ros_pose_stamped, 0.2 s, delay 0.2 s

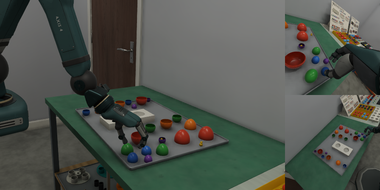R 369 -313 70, 26 4 -96, 41 -91 8, 38, tips 16 20 124, 24 74 126, 6 74 125. Base. Camera -111 -878 440, 65 71 -28, 75 -67 3
pose: {position: {x: 0.3691, y: -0.3129, z: 0.0703}, orientation: {x: 0.968, y: 0.213, z: 0.132, w: 0.011}}
gripper: {position: 0.0383}
thumb: {thumb_x: 0.0155, thumb_y: 0.0204, thumb_z: 0.1239}
index: {index_x: 0.0237, index_y: 0.0736, index_z: 0.1257}
middle: {middle_x: 0.0064, middle_y: 0.0737, middle_z: 0.1252}
base: {forward: 0.0000, left: 0.0000, turn_left: 0.000}

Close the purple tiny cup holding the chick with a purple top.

pose: {position: {x: 0.3688, y: -0.3132, z: 0.0607}, orientation: {x: 0.968, y: 0.214, z: 0.132, w: 0.011}}
thumb: {thumb_x: 0.0155, thumb_y: 0.0202, thumb_z: 0.1239}
middle: {middle_x: 0.0064, middle_y: 0.0736, middle_z: 0.1256}
